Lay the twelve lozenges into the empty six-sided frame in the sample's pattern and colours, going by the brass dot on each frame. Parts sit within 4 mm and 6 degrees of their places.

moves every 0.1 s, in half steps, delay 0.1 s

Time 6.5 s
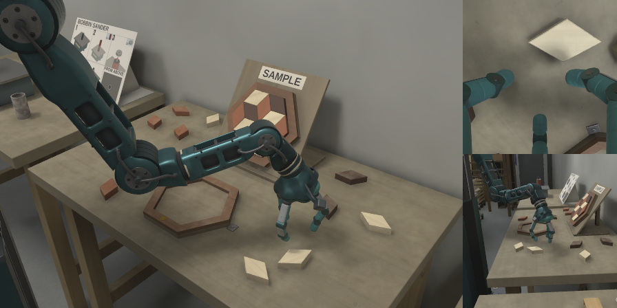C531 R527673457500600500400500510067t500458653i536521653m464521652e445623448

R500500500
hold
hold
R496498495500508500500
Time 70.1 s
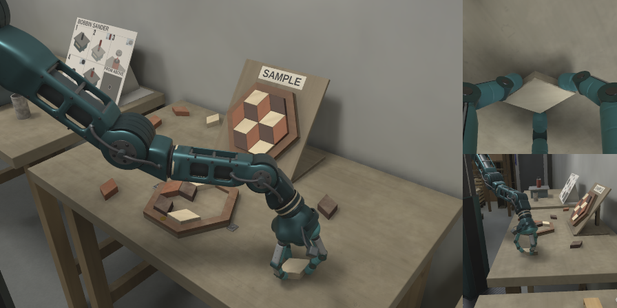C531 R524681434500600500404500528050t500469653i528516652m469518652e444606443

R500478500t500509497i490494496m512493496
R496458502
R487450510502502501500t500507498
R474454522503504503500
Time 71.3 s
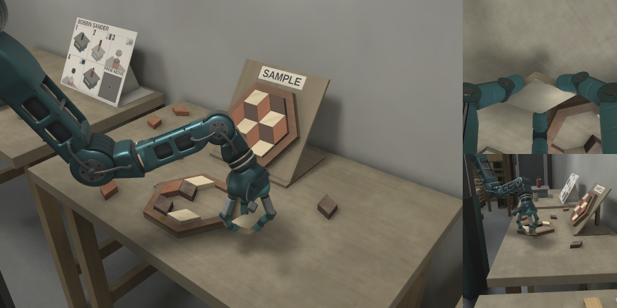C531 R497668459494600506411492546046t500471652i526515651m470517652e422621453

R421502572504516508500
R422502571504516508500
R422500571505514509500
R422500571505514509500i491496497m512493496
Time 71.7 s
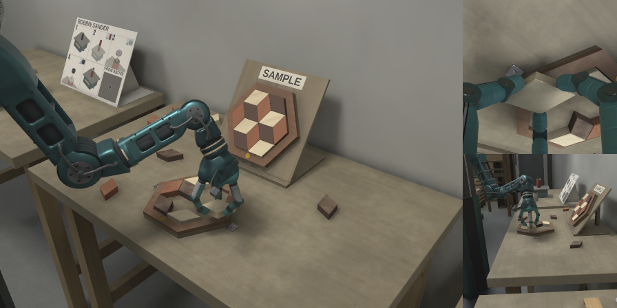C531 R480668474490599509418486556046t500471652i526515651m470517652e412625457

R421502572504516508500i491496497
R422504571502516510500i491496497
R429504566502514510500i491496497
R437504557504512508500i491497497
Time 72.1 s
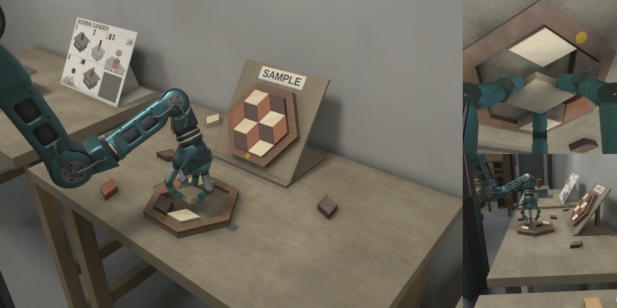C531 R463669490486598513426480564046t500471652i526515651m470517652e405627460

R450502544503510505500i491497497
R465502533502506504500i491497497
R482500519502504504500i491497497
R495500506i491497497
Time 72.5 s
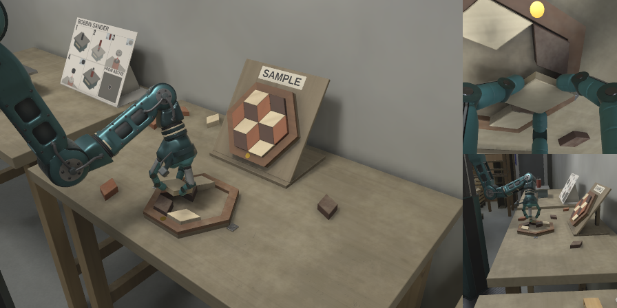C531 R453669499483597515431477569046t500471652i526515651m470517652e401627462

Ri491497497
Ri491497497m513493496
R501500498i491497498m513493496
R504500495499504502500i491497498m513493496
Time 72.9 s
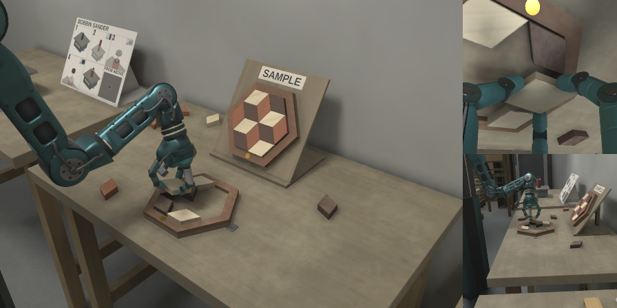C531 R453669499483597516432476569046t500471652i526515651m470517652e402627462

R505502494499506502500i491497497m513493496
R505504497497506500500t500506498i490497497m513494496
R503508500i490497497m513494496
R500518500500500500500i491497497m513494496
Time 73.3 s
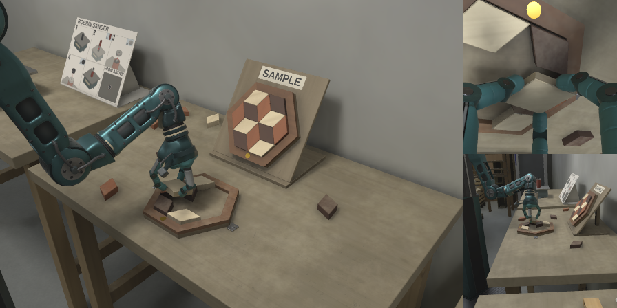C531 R454670498483597515434477572046t500471652i526515652m470517652e402627462

R498528499i491497497m513494496
R498528499i491498497m513494496
R500522500i490498497m513494496
R500514500i490498497m513494496
